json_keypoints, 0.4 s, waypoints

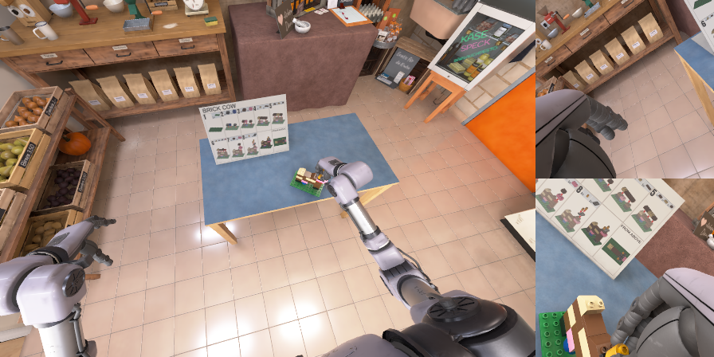R 476 -384 160, 5 -3 -100, 100 -5 5, 7, tips 15 35 124, 21 57 125, 5 56 126, -12 43 55, -28 40 51. L 471 364 308, 0 0 -100, -100 0 0, 96, tips 15 12 123, 26 -105 124, 5 -106 125, -16 -106 122, -40 -102 103. Base. Head -23 62. Camera 219 -25 843, 43 -18 -88, -39 -92 0
{"right": {"points": [470.3, -380.9, 280.3, 462.8, -383.3, 159.8, 489.3, -384.7, 161.1], "thumb": [14.9, 34.8, 124.0], "index": [21.3, 56.7, 124.9], "middle": [5.0, 55.9, 125.7], "ring": [-11.8, 42.9, 55.5], "little": [-27.8, 40.3, 50.5]}, "left": {"points": [470.7, 364.4, 427.5, 412.7, 364.3, 307.5, 528.7, 364.4, 307.5], "thumb": [15.0, 12.0, 123.1], "index": [25.9, -105.4, 124.4], "middle": [5.0, -106.2, 125.3], "ring": [-16.1, -106.3, 121.7], "little": [-39.7, -102.0, 103.2]}, "base": [0.0, 0.0, 0.000], "head": [-0.399, 1.083]}

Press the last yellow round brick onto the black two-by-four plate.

{"right": {"points": [471.5, -382.6, 278.6, 467.2, -385.1, 158.3, 487.1, -386.2, 159.2], "thumb": [17.9, 63.0, 112.0], "index": [20.3, 42.0, 119.1], "middle": [5.0, 41.0, 117.7], "ring": [-11.7, 43.0, 55.4], "little": [-27.5, 39.9, 50.9]}, "left": {"points": [470.6, 364.5, 427.5, 412.5, 364.5, 307.5, 528.5, 364.5, 307.5]}, "head": [-0.397, 1.083]}
